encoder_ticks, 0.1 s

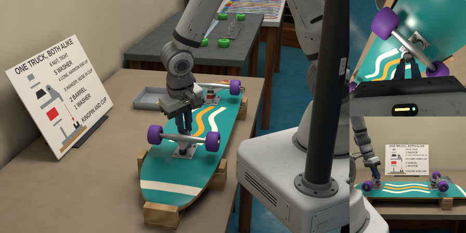R joints -58 20 134 -29 32 -104, 302 277 958, 20 -16 -97, -11 98 -19, 13. Torso joints 553. Base. Camera -651 718 1489, 83 -36 -43, -41 -91 -3
1392,2272,3567,1723,2411,860,13,553,0,0,2048

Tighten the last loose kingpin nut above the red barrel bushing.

1393,2268,3573,1713,2409,1204,9,553,0,0,2048
